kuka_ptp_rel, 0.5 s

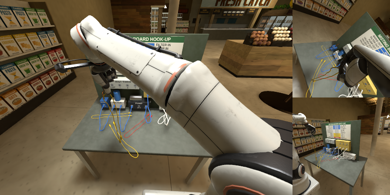R joints -48 -2 83 -39 76 -5, 472 377 1283, 7 -11 -99, 86 51 0, 0, tips 23 57 156, 27 73 157, 9 64 88, -14 62 79, -31 59 72. Torso joints 502. Base. Camera 28 161 1584, 81 3 -59, 4 -100 0

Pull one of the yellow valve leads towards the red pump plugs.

PTP_REL {A1 0.89, A2 -1.52, A3 -0.70, A4 0.02, A5 2.29, A6 -2.44}
GRIP(0.3)
